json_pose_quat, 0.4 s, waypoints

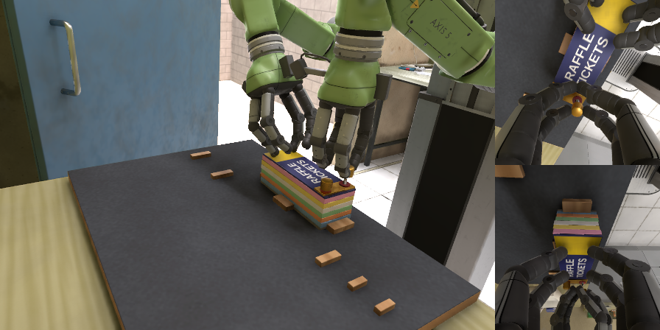R 469 9 998, -3 51 -86, -100 -6 0, 24, tips 18 -20 146, 18 21 146, -18 20 147, -18 -20 147. L 460 112 1009, 0 0 -100, -91 -40 0, 0, tips 18 6 146, 18 -7 146, -18 -14 147, -18 14 146. Base. Camera 838 465 1235, -48 -76 -43, -86 51 6
{"right": {"position": [0.469, 0.009, 0.998], "rotation": [0.181, -0.701, 0.662, 0.193], "gripper": 0.024, "thumb": [0.018, -0.020, 0.146], "index": [0.018, 0.021, 0.146], "middle": [-0.018, 0.020, 0.147], "ring": [-0.018, -0.020, 0.147]}, "left": {"position": [0.460, 0.112, 1.009], "rotation": [0.001, -0.838, 0.546, -0.002], "gripper": 0.000, "thumb": [0.018, 0.006, 0.146], "index": [0.018, -0.007, 0.146], "middle": [-0.018, -0.014, 0.147], "ring": [-0.018, 0.014, 0.146]}, "base": [0.000, 0.000, 0.000]}

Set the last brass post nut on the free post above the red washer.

{"right": {"position": [0.469, 0.009, 0.992], "rotation": [0.181, -0.702, 0.662, 0.193], "thumb": [0.019, -0.020, 0.147], "index": [0.018, 0.021, 0.147]}, "left": {"position": [0.462, 0.111, 1.005], "rotation": [0.002, -0.834, 0.552, 0.000], "thumb": [0.018, 0.003, 0.145], "index": [0.018, -0.004, 0.145], "middle": [-0.018, -0.009, 0.144], "ring": [-0.018, 0.009, 0.145]}}
